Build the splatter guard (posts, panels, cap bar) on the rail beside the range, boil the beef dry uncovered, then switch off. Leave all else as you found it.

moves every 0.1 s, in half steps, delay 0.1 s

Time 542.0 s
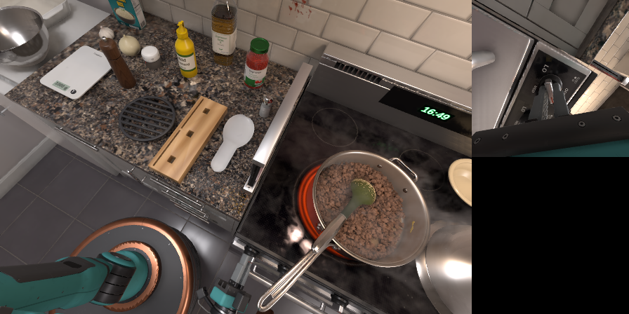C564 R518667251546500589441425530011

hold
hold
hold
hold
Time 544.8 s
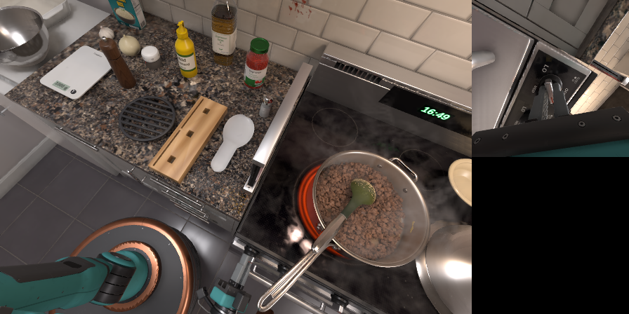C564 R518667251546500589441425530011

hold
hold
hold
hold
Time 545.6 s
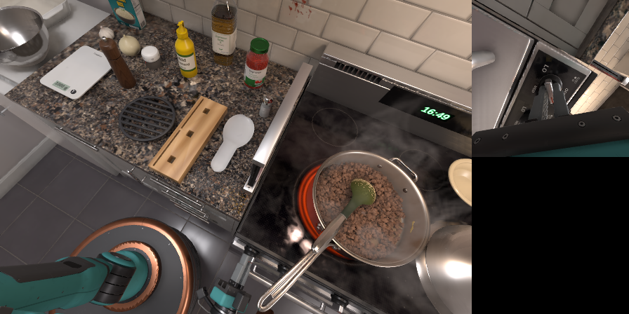C564 R518667251546500589441425530011

hold
hold
hold
hold
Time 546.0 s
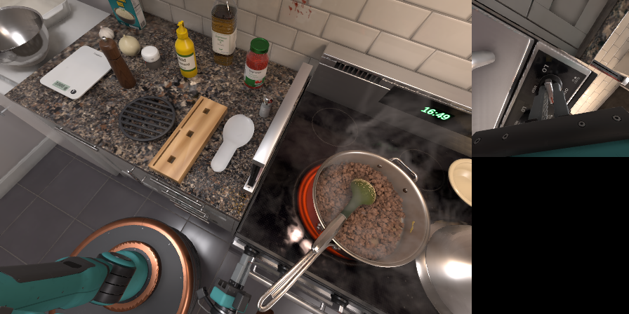C564 R518667251546500589441425530011

hold
hold
hold
hold
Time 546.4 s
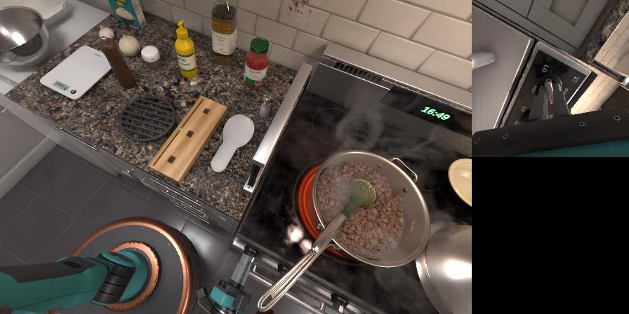C564 R518667251546500589441425530011

hold
hold
hold
hold
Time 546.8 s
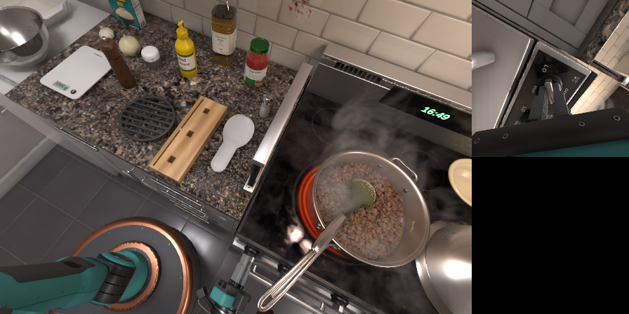C564 R518667251546500589441425530011

hold
hold
hold
hold
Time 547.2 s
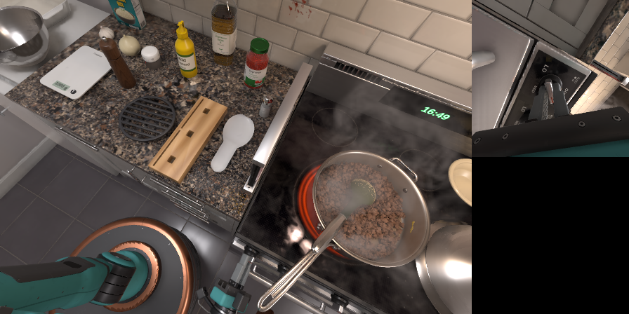C564 R518667251546500589441425530011

hold
hold
hold
hold
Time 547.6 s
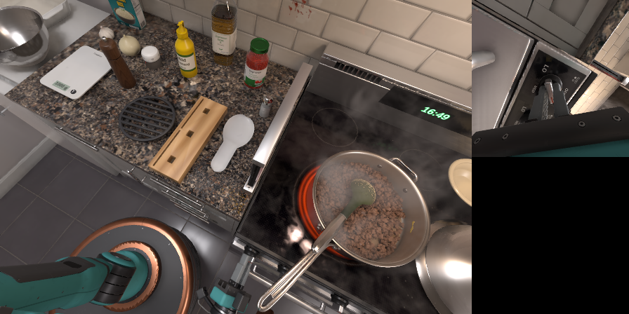C564 R518667251546500589441425530011

hold
hold
hold
hold
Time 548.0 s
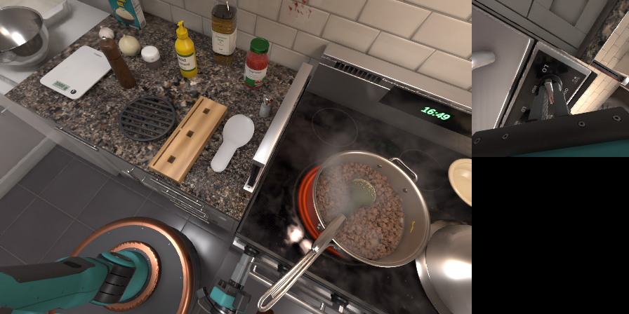C564 R518667251546500589441425530011

hold
hold
hold
hold
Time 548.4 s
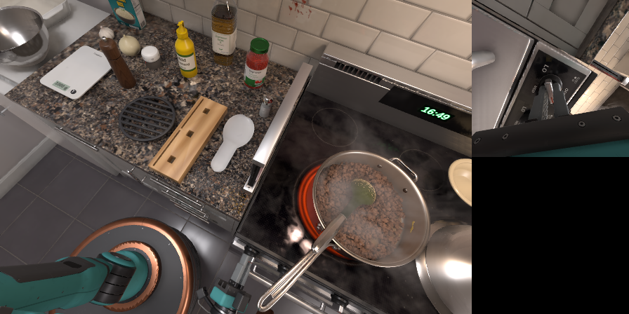C564 R518667251546500589441425530011

hold
hold
hold
hold
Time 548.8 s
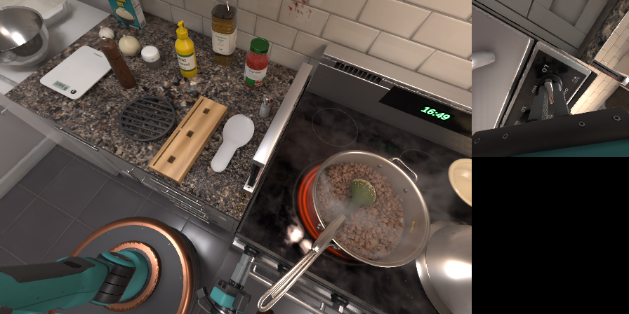C564 R518667251546500589441425530011

hold
hold
hold
hold
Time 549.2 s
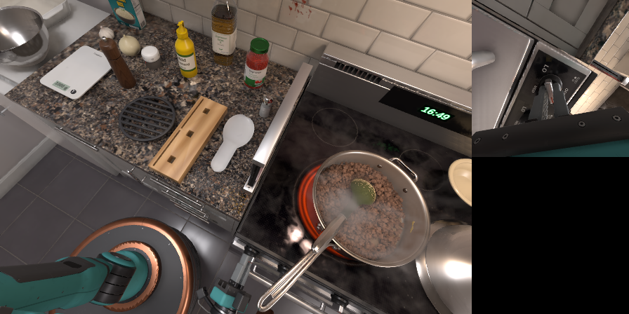C564 R518667251546500589441425530011

hold
hold
hold
hold
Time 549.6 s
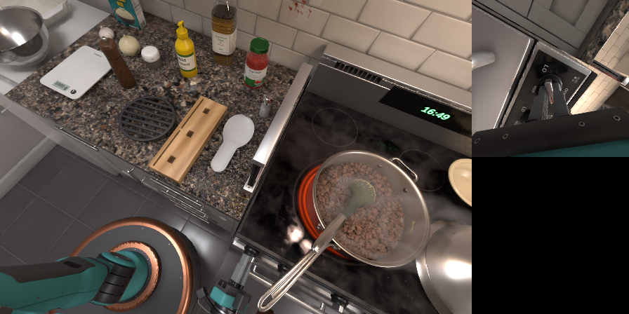C564 R518667251546500589441425530011

hold
hold
hold
hold
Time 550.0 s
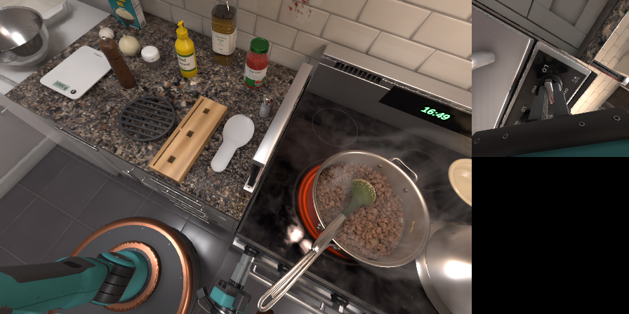C564 R518667251546500589441425530011

hold
hold
hold
hold
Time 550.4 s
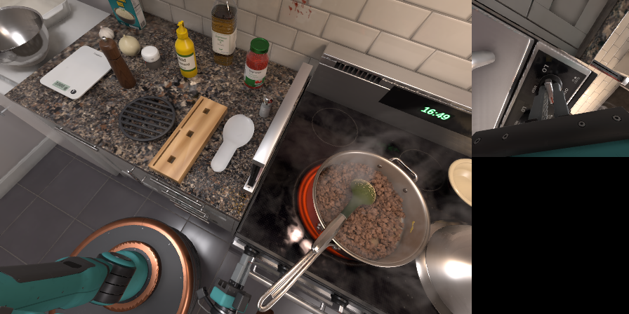C564 R518667251546500589441425530011

hold
hold
hold
hold
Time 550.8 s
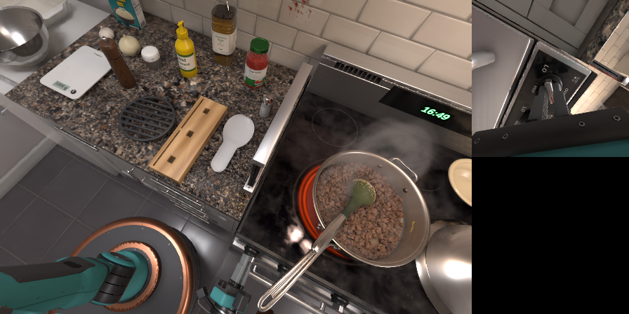C564 R518667251546500589441425530011

hold
hold
hold
hold
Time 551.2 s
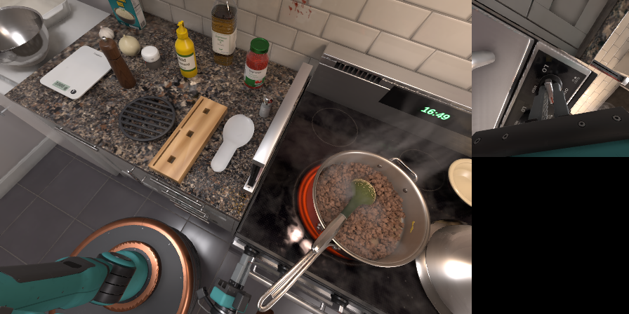C564 R518667251546500589441425530011

hold
hold
hold
hold
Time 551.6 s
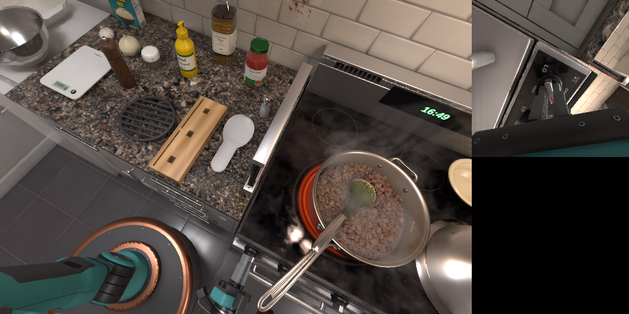C564 R518667251546500589441425530011

hold
hold
hold
hold
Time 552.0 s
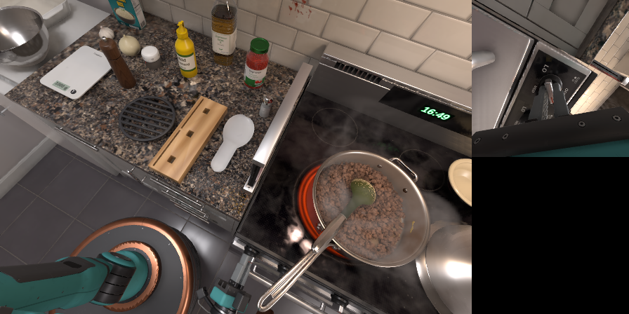C564 R518667251546500589441425530011

hold
hold
hold
hold
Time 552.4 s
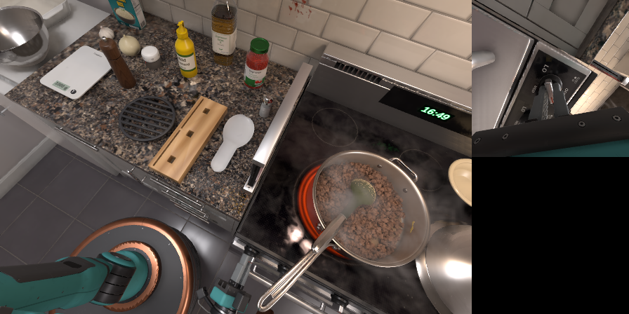C564 R518667251546500589441425530011

hold
hold
hold
hold
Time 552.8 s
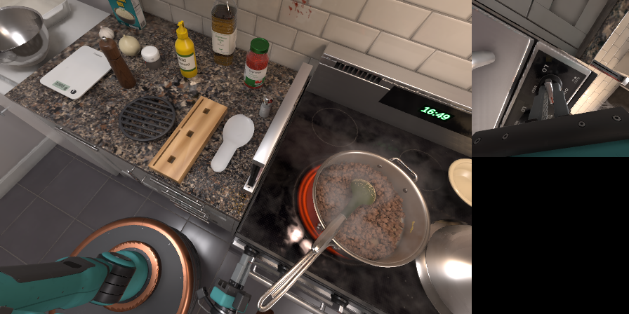C564 R518667251546500589441425530011

hold
hold
hold
hold
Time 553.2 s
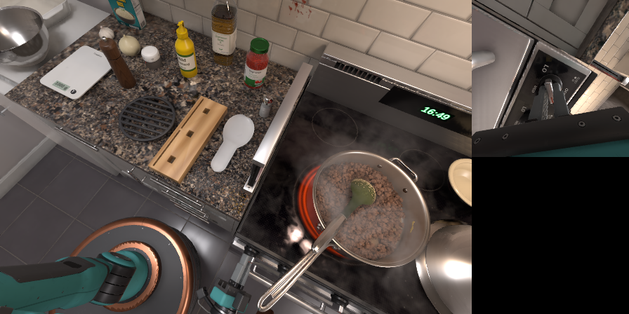C564 R518667251546500589441425530011

hold
hold
hold
hold
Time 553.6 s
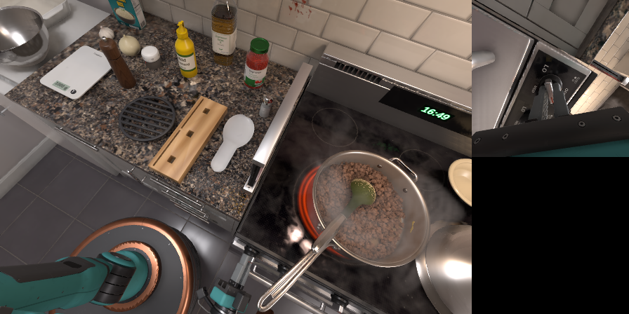C564 R518667251546500589441425530011

hold
hold
hold
hold
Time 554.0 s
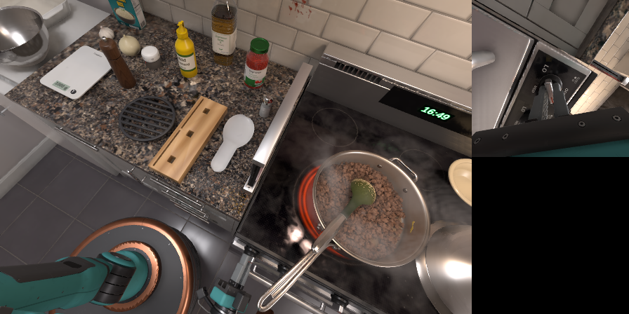C564 R518667251546500589441425530011

hold
hold
hold
hold
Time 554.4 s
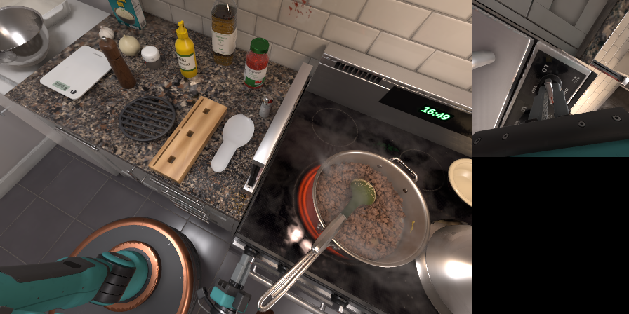C564 R518667251546500589441425530011

hold
hold
hold
hold
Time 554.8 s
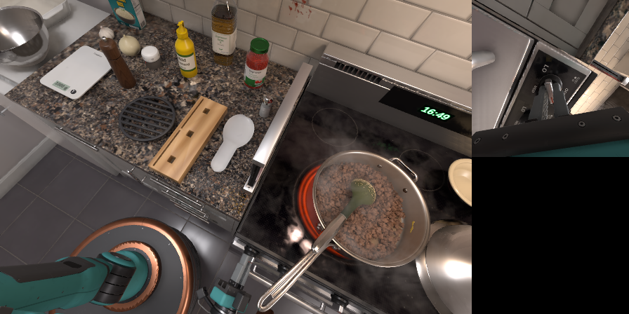C564 R518667251546500589441425530011

hold
hold
hold
hold
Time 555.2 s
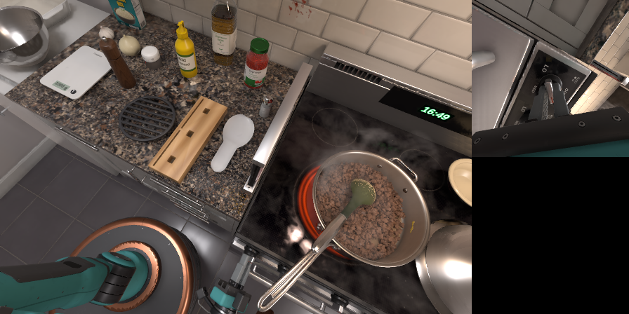C564 R518667251546500589441425530011

hold
hold
hold
hold
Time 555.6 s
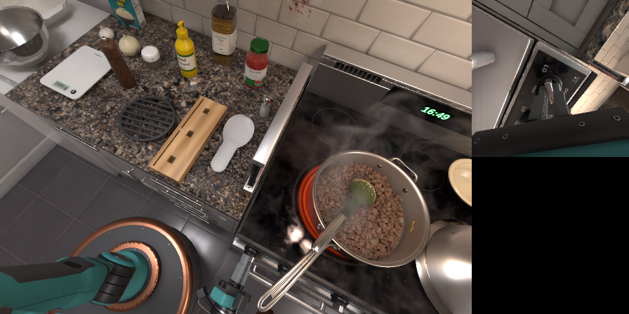C564 R518667251546500589441425530011

hold
hold
hold
hold
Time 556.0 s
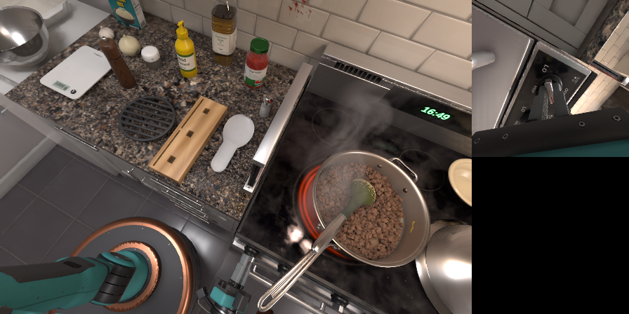C564 R518667251546500589441425530011

hold
hold
hold
hold
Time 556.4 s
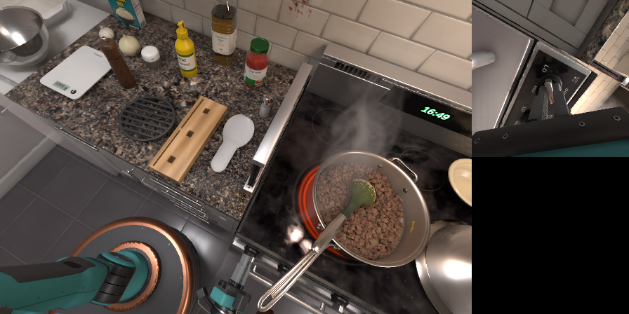C564 R518667251546500589441425530011

hold
hold
hold
hold
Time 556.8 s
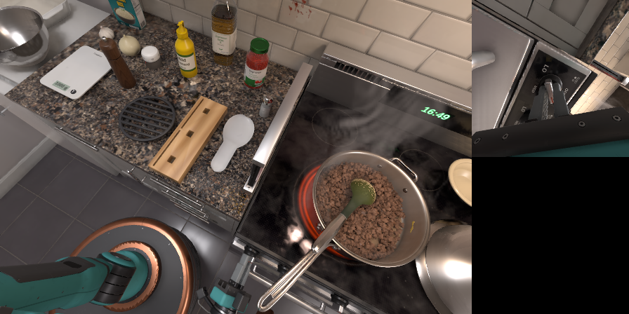C564 R518667251546500589441425530011

hold
hold
hold
hold
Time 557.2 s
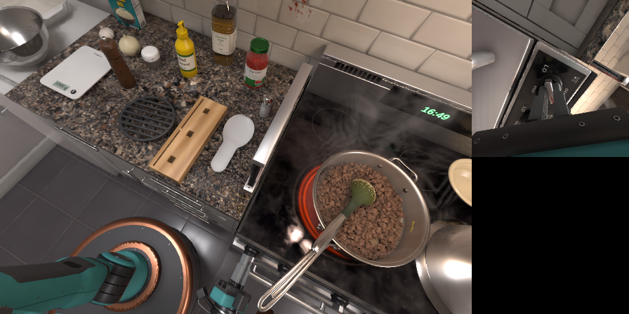C564 R518667251546500589441425530011

hold
hold
hold
hold
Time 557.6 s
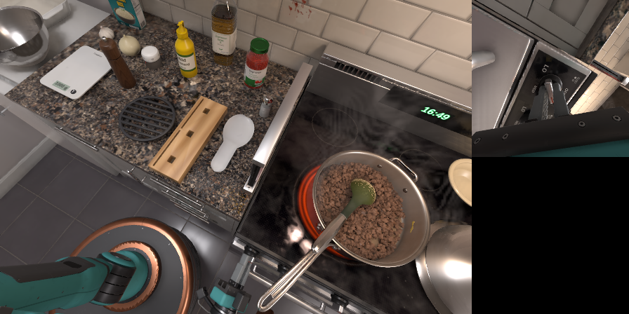C564 R518667251546500589441425530011

hold
hold
hold
hold
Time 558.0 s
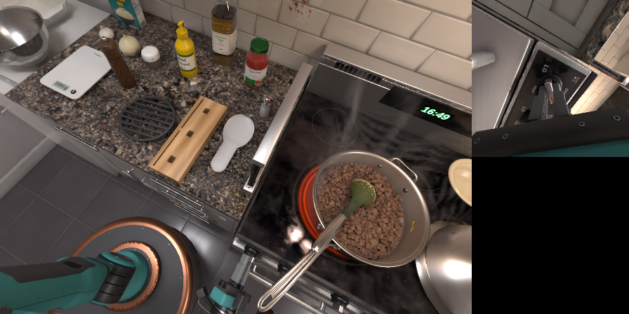C564 R518667251546500589441425530011

hold
hold
hold
hold
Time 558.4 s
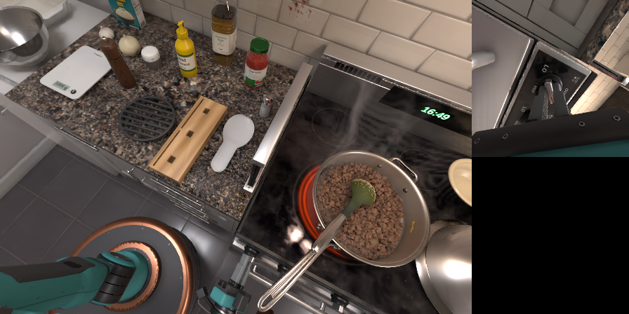C564 R518667251546500589441425530011

hold
hold
hold
hold
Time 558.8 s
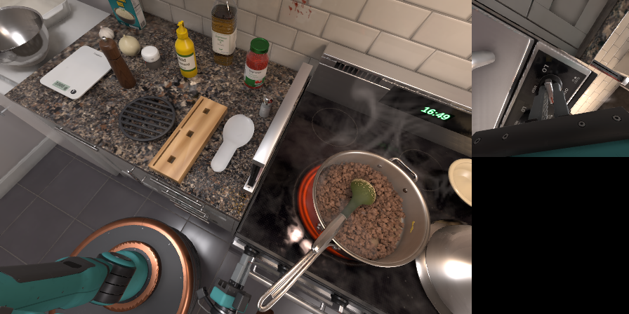C564 R518667251546500589441425530011

hold
hold
hold
hold
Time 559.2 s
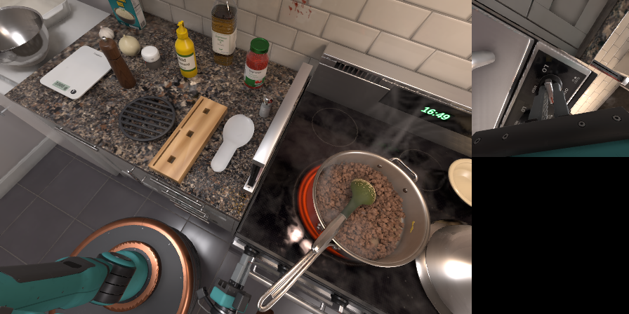C564 R518667251546500589441425530011

hold
hold
hold
hold
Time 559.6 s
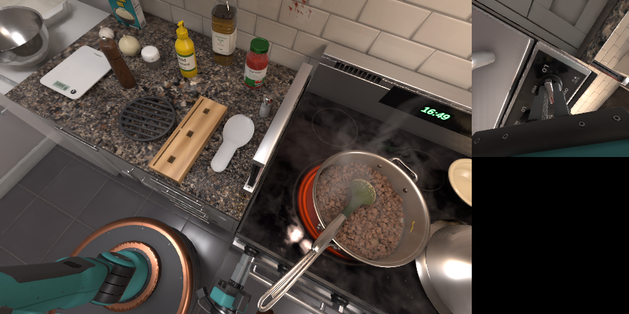C564 R518667251546500589441425530011

hold
hold
hold
hold
